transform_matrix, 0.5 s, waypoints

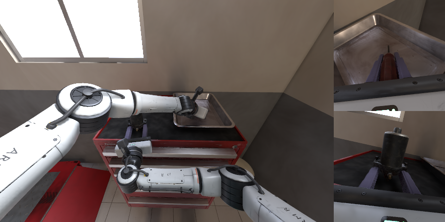R 577 152 31, 99 13 -1, 13 -99 5, 55. L 693 -183 22, 65 -50 -57, -61 -79 0, 32. Camera 159 2 388, 83 2 -56, 2 -100 0
right matrix: 0.006 0.132 0.991 0.577 0.051 -0.990 0.132 0.152 0.999 0.050 -0.013 0.031; gripper: 0.055
left matrix: 0.451 -0.614 0.648 0.693 -0.353 -0.789 -0.503 -0.183 0.820 -0.002 -0.572 0.022; gripper: 0.032

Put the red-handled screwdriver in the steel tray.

right matrix: 0.005 0.132 0.991 0.576 0.051 -0.990 0.132 0.152 0.999 0.050 -0.011 0.033; gripper: 0.045
left matrix: 0.450 -0.615 0.647 0.692 -0.354 -0.788 -0.503 -0.183 0.820 -0.003 -0.573 0.022; gripper: 0.060
